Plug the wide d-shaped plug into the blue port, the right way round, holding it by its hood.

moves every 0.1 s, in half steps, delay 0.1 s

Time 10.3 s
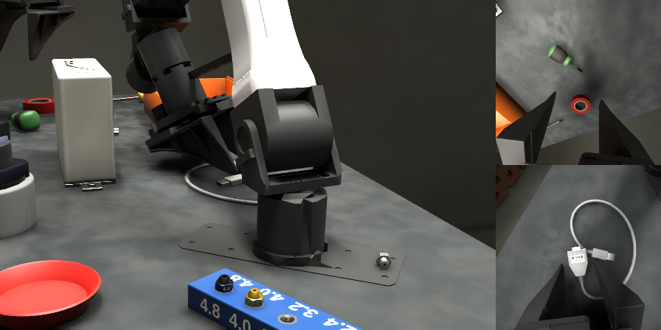C516 R503554441546584472448500414051 L402532513500600499407501536075

R508504500496504493500
R508504500496504493500
hold
hold
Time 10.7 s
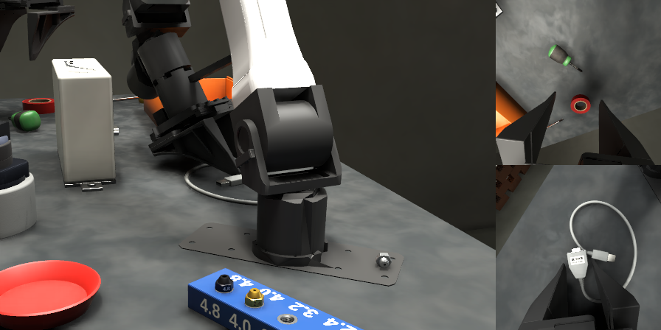C516 R503555441547583470447499415045 L402532513500600499407501536075

R506500500
R506500500497502497460
R506500500497502497460
R506500500500502497462
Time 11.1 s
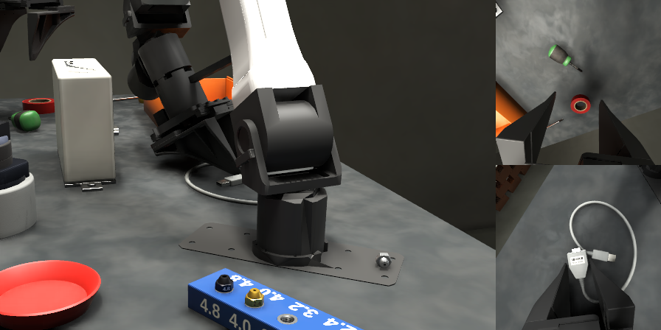C516 R503554441547583469447499415030 L402532513500600499407501536075

R504500501500502497500
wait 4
R503482503501500499500
R501464504503502500500
R496446507507512501500
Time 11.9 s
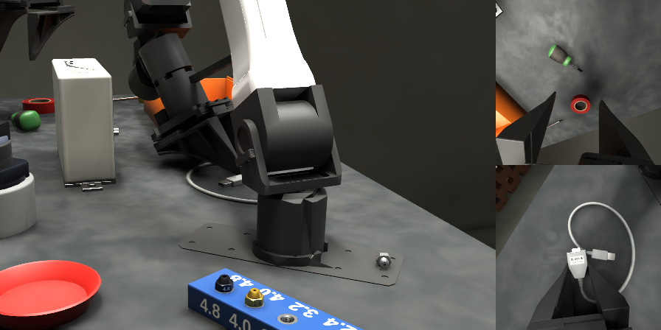C516 R504554441547582469446499416030 L402532513500600499407501536075

R487438507510522504500
R480450509513538504500
R476470507514550503500
R475480509517562503500
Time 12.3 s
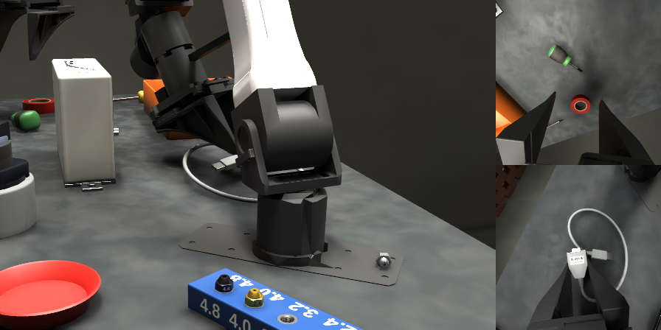C516 R502547442543584467438501422030 L402532513500600499407501536075

R473488510517566503500
R472492511517568503500
R469494511516568504500
R468494513514570503500
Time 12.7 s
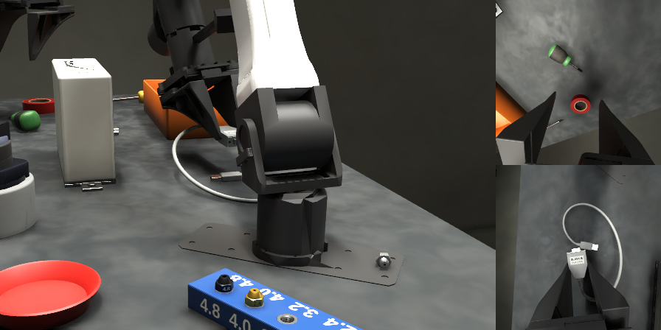C516 R497544443528589464414507450030 L402532513500600499407501536075

R469494514511570503500
R469494517508570503500
R468494519506570503500
R466494517504572504500
